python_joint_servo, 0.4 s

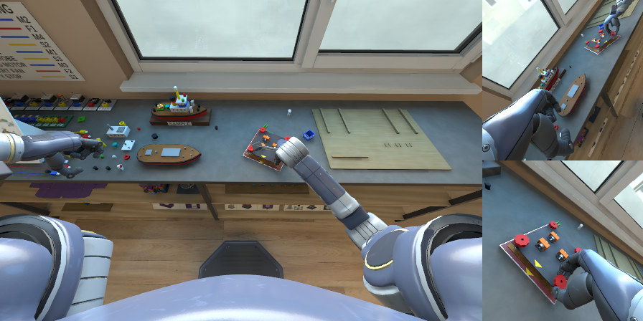R joints 49 33 -83 105 4 -86 54, 482 -153 47, 0 0 -100, 97 -24 0, 21, tips 18 29 124, 23 65 125, 5 64 124, -10 43 55, -22 42 51. L joints 102 64 -59 106 91 -94 -31, 344 421 232, 0 -1 -100, -88 48 0, 21, tips 17 -22 107, 17 -72 108, 6 -43 74, -10 -40 66, -21 -39 60. Torso joints 565. Base. Head 0 57. Camera 101 1 632, 54 0 -84, 0 -100 0
right.servo_j([0.850, 0.575, -1.443, 1.839, 0.064, -1.496, 0.951])
right.gripper.move(0.021)
right.move_thumb(0.018, 0.029, 0.124)
right.move_index(0.023, 0.065, 0.125)
right.move_middle(0.005, 0.064, 0.124)
right.move_ring(-0.010, 0.043, 0.055)
right.move_little(-0.022, 0.042, 0.051)
left.servo_j([1.781, 1.114, -1.030, 1.852, 1.596, -1.636, -0.541])
left.gripper.move(0.021)
left.move_thumb(0.017, -0.022, 0.107)
left.move_index(0.017, -0.072, 0.108)
left.move_middle(0.006, -0.043, 0.074)
left.move_ring(-0.010, -0.040, 0.066)
left.move_little(-0.021, -0.039, 0.060)
torso.move(0.565)
base.move(0.000, 0.000, 0.000)
head.move(0.000, 1.000)

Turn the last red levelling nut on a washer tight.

right.servo_j([0.730, 0.557, -1.372, 1.801, -0.031, -1.613, 1.124])
right.gripper.move(0.006)
right.move_thumb(0.023, 0.057, 0.113)
right.move_index(0.021, 0.052, 0.121)
right.move_middle(0.005, 0.054, 0.120)
left.servo_j([1.781, 1.114, -1.030, 1.852, 1.596, -1.636, -0.540])
left.move_middle(0.006, -0.043, 0.075)
left.move_ring(-0.010, -0.041, 0.067)
left.move_little(-0.021, -0.038, 0.059)
